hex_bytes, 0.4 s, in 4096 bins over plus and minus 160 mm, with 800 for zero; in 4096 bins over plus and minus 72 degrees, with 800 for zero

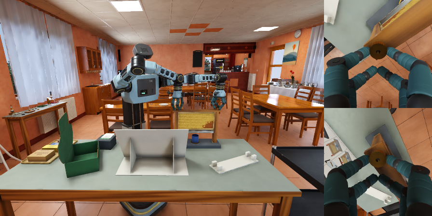R 112 285 1141, 0 100 0, 54 0 84, 24, tips 19 -20 131, 19 20 131, -19 8 127, -19 -8 127. L 422 286 1157, 0 100 1, -76 0 65, 24, tips 19 20 130, 19 -20 131, -19 -8 127, -19 6 127. Base. Camera 590, 0 24 97, 100 2 0

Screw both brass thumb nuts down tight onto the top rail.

800800800800800809A9C7FF7958098008678088008B882B800749822800800800806802808ABE80086080880079A80480074B8268008C882E800800800
